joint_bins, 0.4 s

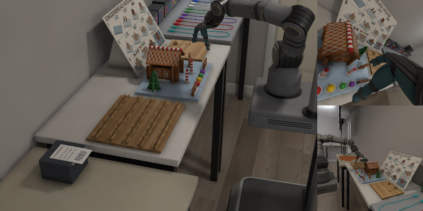R joints -104 45 -121 127 27 47 18, 406 -36 1004, 0 0 -100, 71 -70 0, 81, tips 13 -10 103, 18 88 105, 4 90 105. Torso joints 487. Base. Camera 104 1679 1734, 24 -83 -51, -96 -26 -2

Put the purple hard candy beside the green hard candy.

done
